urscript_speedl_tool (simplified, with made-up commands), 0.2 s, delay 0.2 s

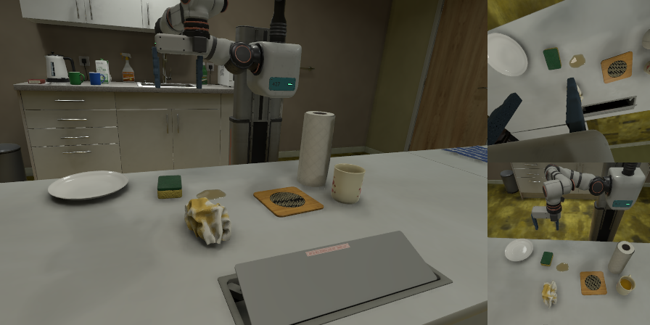R -125 47 794, 0 100 0, 93 0 37, 96. Camera 346, 1 32 95, 100 -5 0

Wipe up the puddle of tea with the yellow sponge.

speedl(in_tool([-0.025, -0.015, 0.043, 0.00, 0.00, 0.00]), a=5)
rq_move(0)
